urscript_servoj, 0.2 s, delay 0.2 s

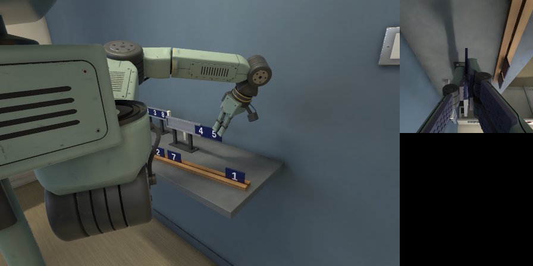R joints -66 114 94 102 92 104 50, 689 252 136, -8 54 -84, -99 -14 0, 3. Torso joints 618. Base. Camera 169 -273 403, 59 73 -35, 77 -64 -4
servoj([-1.1588, 1.9839, 1.6327, 1.7822, 1.6116, 1.8160, 0.8722])
rq_move(249)
set_torso([0.618])
set_base([0.000, 0.000, 0.0000])

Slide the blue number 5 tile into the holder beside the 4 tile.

servoj([-1.2148, 1.9727, 1.6280, 1.7666, 1.6443, 1.7983, 0.9391])
rq_move(255)
